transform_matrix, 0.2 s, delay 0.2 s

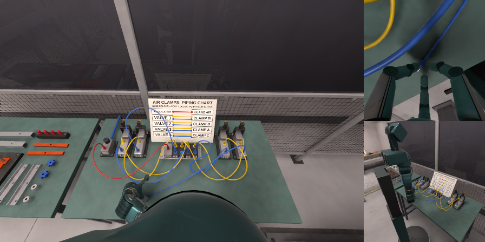R 207 271 35, 0 1 -100, -82 -57 0, 25, tips 0 -21 152, 18 10 152, -18 10 152. Base. Head 13 51. Camera 104 17 869, 61 14 -78, 22 -97 0
matrix: 0.573 -0.820 0.000 0.207 -0.820 -0.573 0.007 0.271 -0.006 -0.004 -1.000 0.035; gripper: 0.025; thumb: 0.000 -0.021 0.152; index: 0.018 0.010 0.152; middle: -0.018 0.010 0.152
base: 0.000 0.000 0.000
head: 0.225 0.889

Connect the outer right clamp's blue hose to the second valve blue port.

matrix: 0.572 -0.820 -0.001 0.190 -0.820 -0.572 0.005 0.267 -0.005 -0.002 -1.000 0.055; gripper: 0.026; thumb: 0.000 -0.022 0.152; index: 0.018 0.011 0.153; middle: -0.018 0.011 0.153
head: 0.227 0.889
